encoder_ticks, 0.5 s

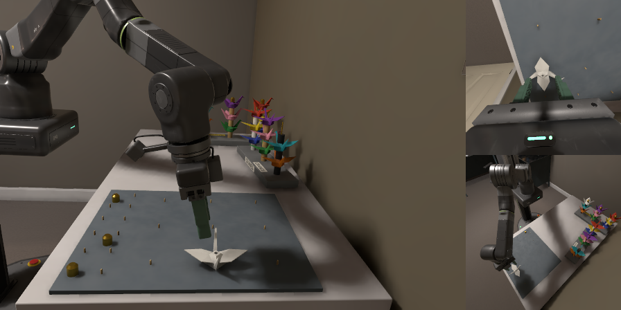R joints 41 74 37 9 60 -46, 606 -517 93, 21 0 -98, -2 100 -1, 48. Torso joints 529. Base. Camera 598 -1026 381, 9 95 -31, 99 -7 7
2512,2887,2472,2149,2732,1525,48,529,0,0,2048

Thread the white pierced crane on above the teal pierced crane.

2514,2925,2455,2152,2711,1520,48,529,0,0,2048
